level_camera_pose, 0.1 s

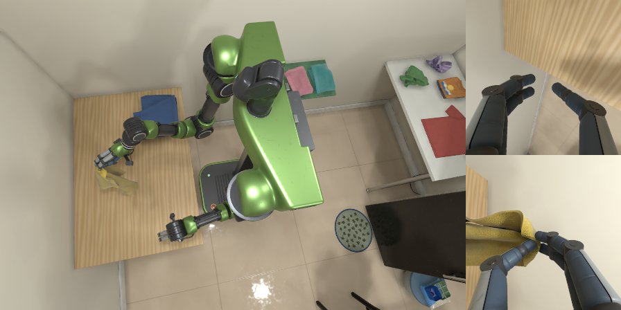R -462 1023 247, -80 21 -57, -17 -98 -12, 0, tips 0 -18 142, 12 -4 144, -12 -3 145. L -218 1304 -34, -58 79 -19, 75 62 25, 26, tips 0 22 145, 12 -21 147, -12 -21 146. Base. Camera 1524, 8 95 29, 100 -9 0
R384756312420521443483402488000t500500500i500500500m500500500 L446826242442579481575562525026t500500500i500500500m500500500 B500500500

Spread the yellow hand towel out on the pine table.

R383756313420521443483402488000t500524488i500481488m500480487 L445826243442579480575561525027 B500499501
